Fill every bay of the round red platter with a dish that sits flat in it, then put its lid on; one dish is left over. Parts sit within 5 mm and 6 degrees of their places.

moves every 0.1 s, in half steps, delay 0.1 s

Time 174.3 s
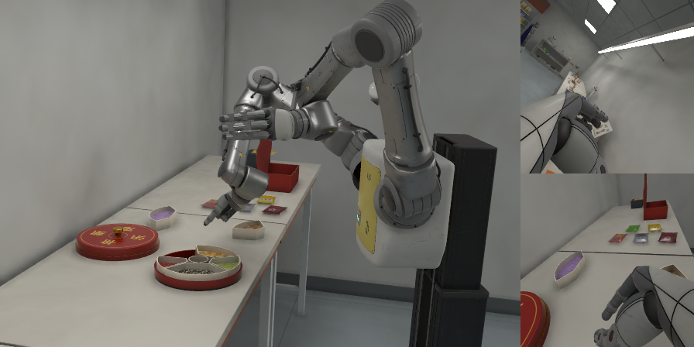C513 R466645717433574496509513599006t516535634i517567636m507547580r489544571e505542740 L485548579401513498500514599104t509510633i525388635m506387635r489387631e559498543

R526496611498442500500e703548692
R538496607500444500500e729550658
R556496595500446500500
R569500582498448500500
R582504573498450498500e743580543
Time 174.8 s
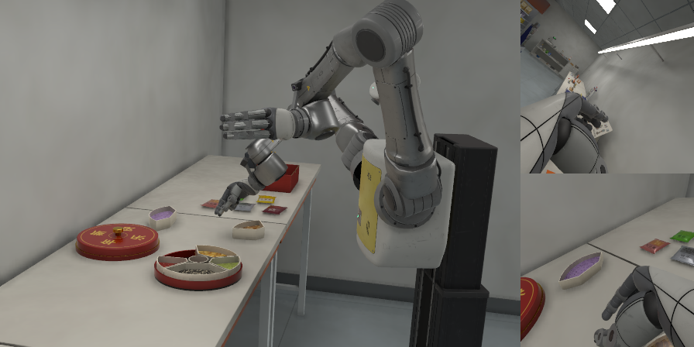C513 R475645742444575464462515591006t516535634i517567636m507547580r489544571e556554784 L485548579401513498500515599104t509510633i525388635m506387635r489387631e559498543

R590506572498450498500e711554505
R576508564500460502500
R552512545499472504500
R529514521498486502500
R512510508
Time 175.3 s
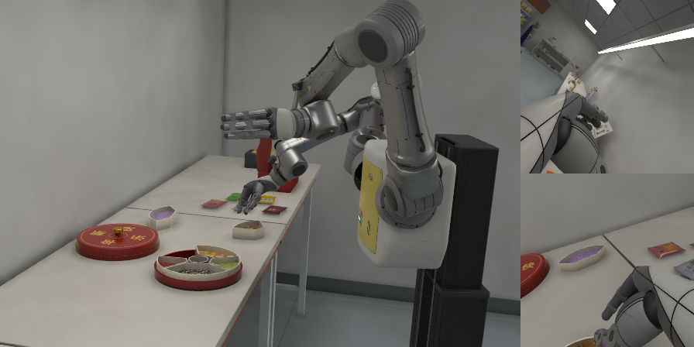C513 R493648756460575447433516573006t516535634i517567636m507547580r489544571e600564788 L485548579401513498500514599104t509510633i525388635m506387635r489387631e559499543

R504502501500498500500
hold
hold
R502498498
hold
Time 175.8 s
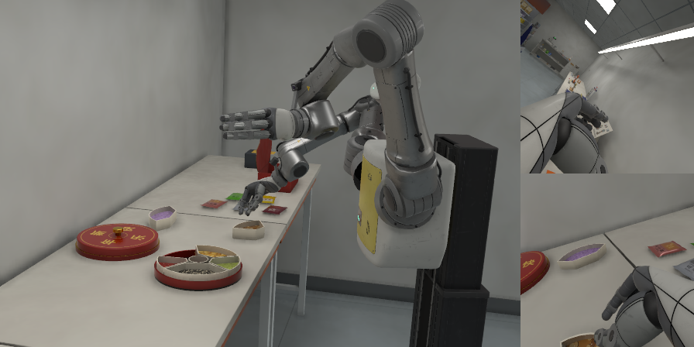C513 R494649757460575446432516572006t516535634i517567636m507547580r489544571e601563788 L485548579401513498500514599104t509510633i525388635m506387635r489387631e559499543

hold
R499500496
R499504494
R496516491
R496530489
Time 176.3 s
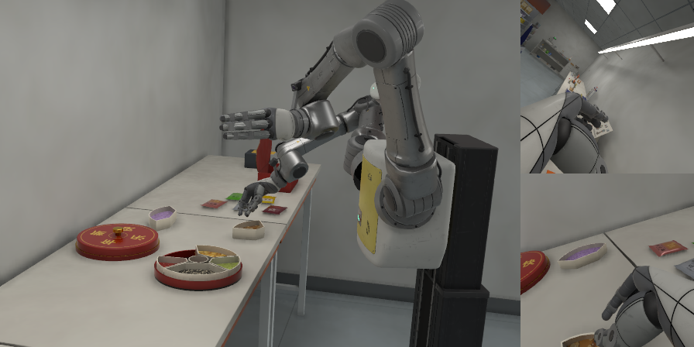C513 R493650756460574446432516572006t516535634i517567636m507547580r489544571e600563788 L485548579401513498500514599104t509510633i525388635m506387635r489387631e559499543

R496536491
R499534494t500501500i500498500
R502524498t501504500i501495500e475500505
R504512497t501505500i501494500
Rt501505500i501494500
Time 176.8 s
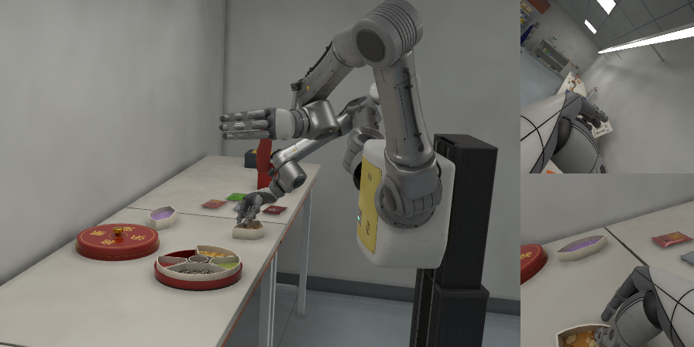C513 R492658755460574446432516572002t516537634i517563636m507547580r489544571e594565790 L485548579401513498500514599104t509510633i525388635m506387635r489387631e559498543

Rt501504500i501494500
Rt501504500i501494499
Rt501504500i500496499
Rt501510496i502488495m500500499
Rt503527487i505472486m500500497r500500497
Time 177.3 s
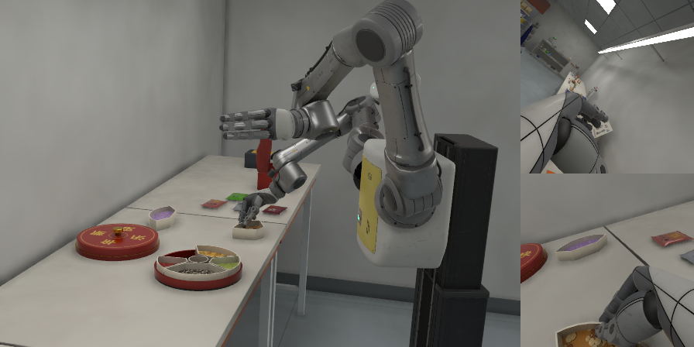C513 R492658755460575446432516572000t517542635i518557636m507547580r489544571e593565790 L485548579401513498500514599104t509510633i525388635m506387635r489387631e559498543

Rt506540476i509459474m500500496
Rt506542475i509458472r500500497
Rt506541476m500500497r500500497
Rt505540476m500500497r500500497
Rt505540476m500500497r500500497
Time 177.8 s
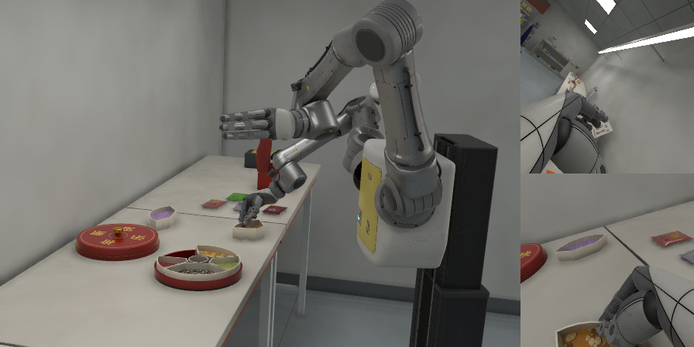C513 R492658755460575446432516572000t517544633i518555635m507547575r489544566e593565790 L485548579401513498500514599104t509510633i525388635m506387635r489387631e559498543

R502496498t505540476m500500497r500501497
Rt505540476m500500497r500501497
Rt505540476m500500497r500501497
Rt505540476m500500497r500501498
Rt505540476m500501497r500501499
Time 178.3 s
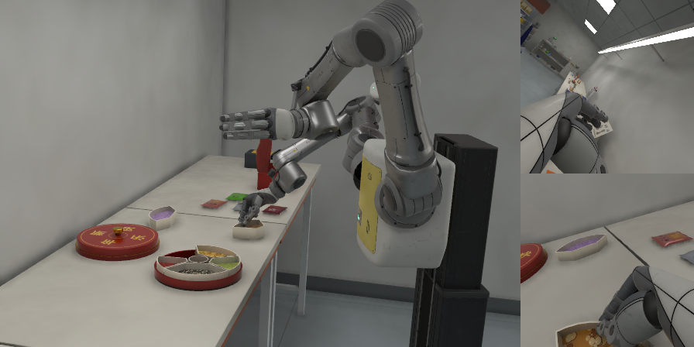C513 R492658755460575446432516572000t518544633i518556635m507548570r489545561e593565790 L485548579401513498500514599104t509510633i525388635m506387635r489387631e559498543

R502494498t505540476r500502499
R502486498t505540476
R502470498t505540476
R502448498t505540476
R498430492t505540476
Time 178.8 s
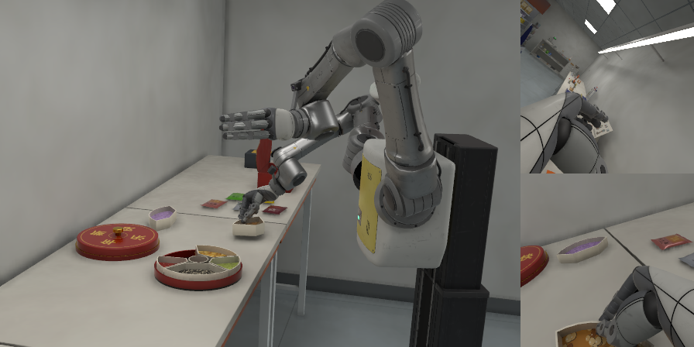C513 R492654755460575447433516572000t518544633i518556635m507549568r489547560e595564789 L485548579401513498500514599104t509510633i525388635m506387635r489387631e559498543

R490426480t505540476
R478438462t505540476
R461464436t505540476
R445484419t505540476
R434494405t505540476
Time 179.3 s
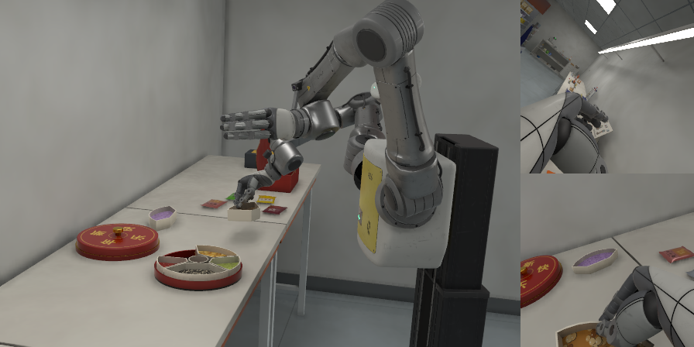C513 R486641745461575446432516572000t518544633i518556635m507549568r489547560e595561789 L485548579401513498500514599104t509510633i525388635m506387635r489387631e559498543

R433498399500502500500t505540476
R435496397t505540476
R435496399t505540476
R435496399t505540476e348482455
R435498399t505540476e352484442
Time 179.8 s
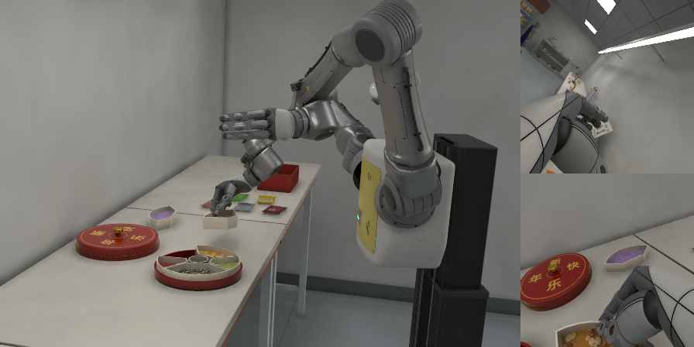C513 R469641720460575447433516573000t518544633i518556635m507549568r489547560e559558786 L485548579401513498500514599104t509510633i525388635m506387635r489387631e559498543

R435496399t505540476e362488434
R435496399500502500500t505540476e371496428
R435496399t505540476e380500422
R438498404t505540476e397504423
R447502417t505540476e414510427
